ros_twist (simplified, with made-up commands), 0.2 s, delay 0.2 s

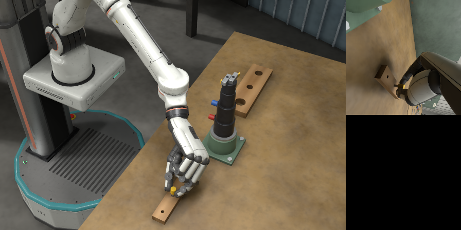R 705 -348 48, -11 -71 -70, 99 -15 0, 0, tips 21 52 176, 23 83 177, 9 62 99, -14 57 87, -30 57 79. Base. Camera 1048 -981 1043, -34 62 -70, 88 48 0

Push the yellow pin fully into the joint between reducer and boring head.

twist: {linear: {x: -0.002, y: 0.012, z: 0.056}, angular: {x: 0.06, y: -0.06, z: -0.06}}
gripper: {position: 0.000}
thumb: {thumb_x: 0.000, thumb_y: 0.000, thumb_z: 0.000}
index: {index_x: 0.000, index_y: 0.000, index_z: 0.000}
middle: {middle_x: 0.000, middle_y: 0.001, middle_z: -0.012}
ring: {ring_x: -0.004, ring_y: 0.002, ring_z: -0.012}
little: {little_x: -0.002, little_y: 0.005, little_z: -0.010}
cmd_vel: {linear: {x: 0.000, y: 0.000}, angular: {z: 0.00}}
